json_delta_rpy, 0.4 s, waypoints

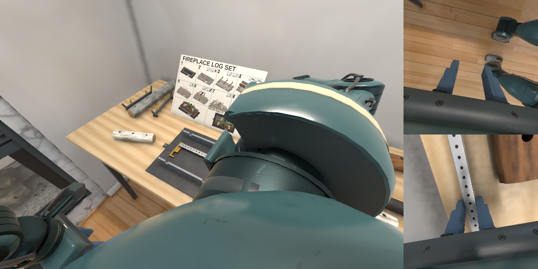R -20 -804 23, -20 -14 -97, -3 99 -13, 19. L 329 6 91, 0 -18 -98, -100 -1 0, 40. Base. Head -59 46. Camera 71 -69 524, 36 -60 -72, -86 -51 0

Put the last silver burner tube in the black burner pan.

{"right": {"position": {"x": -5.9, "y": 63.7, "z": 112.0}, "rotation": {"roll": 3.7, "pitch": -1.6, "yaw": 22.8}, "grip": 0.00}, "left": {"position": {"x": -0.3, "y": -0.1, "z": 0.1}, "rotation": {"roll": 0.1, "pitch": 0.0, "yaw": 0.0}}, "base": {"forward": 0.1, "left": 0.0, "turn_left": 0.0}, "head": {"pan": 0.1, "tilt": 0.0}}
